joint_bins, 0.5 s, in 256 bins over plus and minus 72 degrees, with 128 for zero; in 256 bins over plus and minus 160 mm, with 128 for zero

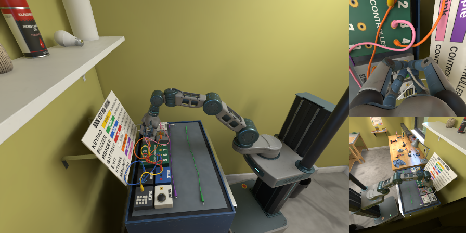R joints 9 12 44 49 -8 69 44, 767 -214 1042, 30 -7 -95, 50 -84 22, 4, tips 0 -12 156, 13 0 156, 0 12 157, -10 0 156. Torso joints 594. Base. Camera 771 561 1676, -19 -81 -55, -97 23 -1

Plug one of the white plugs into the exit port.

127 129 128 131 129 126 127 0 128 128 128 128 128 128 128 128 128 128 128 128 128 128 128 128
